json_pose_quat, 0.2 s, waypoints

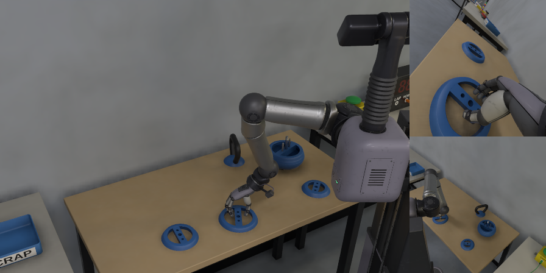R 372 -223 808, 0 12 -99, 100 -1 0, 36, tips 12 15 105, 18 63 106, 3 63 105, -10 64 102. Base. Camera 503 1086 1899, 0 -86 -51, -100 0 1
{"arm": {"position": [0.372, -0.223, 0.808], "rotation": [0.042, -0.708, -0.703, -0.045], "gripper": 0.036, "thumb": [0.012, 0.015, 0.105], "index": [0.018, 0.063, 0.106], "middle": [0.003, 0.063, 0.105], "ring": [-0.010, 0.064, 0.102]}, "base": [0.000, 0.000, 0.000]}

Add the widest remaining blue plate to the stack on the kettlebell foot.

{"arm": {"position": [0.373, -0.222, 0.800], "thumb": [0.012, 0.014, 0.105], "index": [0.017, 0.064, 0.106], "ring": [-0.010, 0.063, 0.102]}}
